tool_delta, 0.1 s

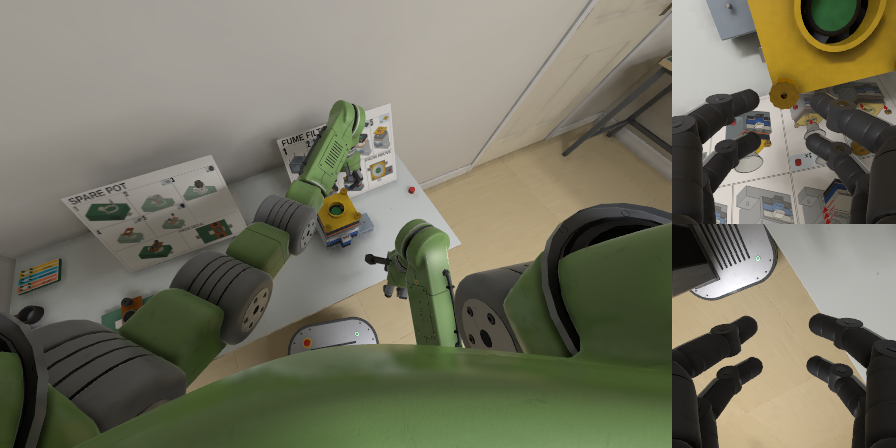R 155 675 171, 0 100 0, 16 0 99, 37, tips 18 -27 146, 18 26 147, -18 26 146, -18 -26 146. L 23 680 493, 0 100 -1, -99 -1 -14, 36, tips 18 26 146, 18 -26 147, -18 -26 146, -18 26 146. Base. Camera 859, 0 89 45, 100 0 0

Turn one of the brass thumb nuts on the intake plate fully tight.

R500500500500500500501t500499501i500500500m500499500r500501500 L500500518501499500501t500500500i500500500m500500500r500500500 B500500500
